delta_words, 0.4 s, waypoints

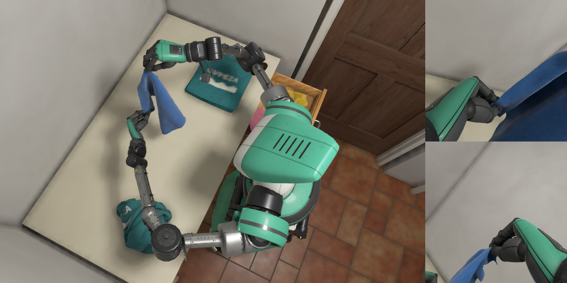R -193 863 581, -71 70 -6, -70 -71 -5, 0, tips 13 42 125, 21 50 125, 6 51 126, -13 47 122, -28 49 110. L -243 1120 554, 55 15 82, 83 0 -55, 0, tips 15 -42 124, 21 -52 126, 5 -47 126, -12 -47 122, -28 -49 109. Base. Camera 2187, 2 93 35, 100 -2 0

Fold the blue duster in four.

R right 0 tipaway 0 open 1t507540478i498481490m500487493l500500500 L right 0t505464479i497524489m499512493r500500500l500500500 B500500500
